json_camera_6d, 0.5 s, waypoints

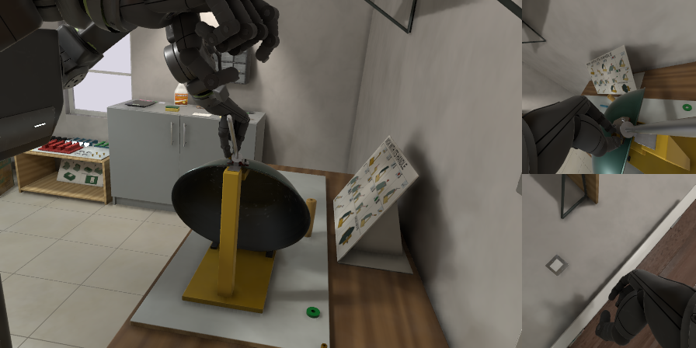R -8 -90 344, 57 80 18, 81 -50 -30, 10, tips 14 23 90, 14 56 92, 5 36 62, -9 34 55, -18 33 50. L -57 -45 774, -8 94 33, -70 18 -69, 1, tips 13 -28 105, 14 -46 106, 6 -36 60, -9 -34 53, -18 -33 48. Base. Camera 538, 8 -94 -33
{"right": {"position": [-0.008, -0.090, 0.344], "rotation": [0.152, -0.318, 0.936, 0.809, -0.504, -0.303], "gripper": 0.010, "thumb": [0.014, 0.023, 0.090], "index": [0.014, 0.056, 0.092], "middle": [0.005, 0.036, 0.062], "ring": [-0.009, 0.034, 0.055], "little": [-0.018, 0.033, 0.050]}, "left": {"position": [-0.057, -0.045, 0.774], "rotation": [0.706, 0.291, -0.646, -0.704, 0.183, -0.686], "gripper": 0.001, "thumb": [0.013, -0.028, 0.105], "index": [0.014, -0.046, 0.106], "middle": [0.006, -0.036, 0.060], "ring": [-0.009, -0.034, 0.053], "little": [-0.018, -0.033, 0.048]}, "base": [0.000, 0.000, 0.000]}

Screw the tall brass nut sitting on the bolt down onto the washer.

{"right": {"position": [-0.009, -0.089, 0.343], "rotation": [0.152, -0.317, 0.936, 0.809, -0.504, -0.302], "gripper": 0.010, "thumb": [0.014, 0.023, 0.090], "index": [0.014, 0.056, 0.092], "middle": [0.005, 0.036, 0.061], "ring": [-0.009, 0.034, 0.055], "little": [-0.018, 0.033, 0.049]}, "left": {"position": [-0.057, -0.044, 0.774], "rotation": [0.255, 0.343, -0.904, -0.964, 0.013, -0.266], "gripper": 0.000, "thumb": [0.013, -0.034, 0.103], "index": [0.014, -0.043, 0.104], "middle": [0.005, -0.036, 0.058], "ring": [-0.009, -0.034, 0.051], "little": [-0.018, -0.033, 0.046]}, "base": [0.000, 0.000, 0.000]}
